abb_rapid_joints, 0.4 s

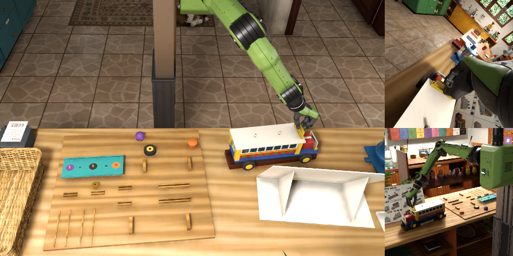R joints -52 104 91 3 95, 431 -500 175, 0 -3 -100, 99 16 0, 1, tips 16 37 124, 24 53 125, 7 53 125, -10 43 55. Torso joints 874. Base. Camera -88 -1476 1172, 6 70 -72, 100 -5 4
MoveAbsJ [-52.3,103.5,90.8,3.2,95.0], vmax, fine, tool0;
g_MoveTo 0.7;
Set_thumb [15.9,37.2,123.9];
Set_index [23.9,53.1,125.3];
Set_middle [6.8,52.7,125.5];
Set_ring [-9.9,42.9,55.4];
Set_torso [873.9];
Set_base [0.0,0.0,0.0];

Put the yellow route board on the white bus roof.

MoveAbsJ [-52.4,103.6,90.8,3.2,95.1], vmax, fine, tool0;
g_MoveTo 0.1;
Set_thumb [17.3,47.3,120.8];
Set_index [22.3,48.5,123.3];
Set_middle [6.0,48.0,122.2];
Set_ring [-9.9,42.9,55.3];
Set_torso [870.1];
Set_base [0.1,0.0,0.0];
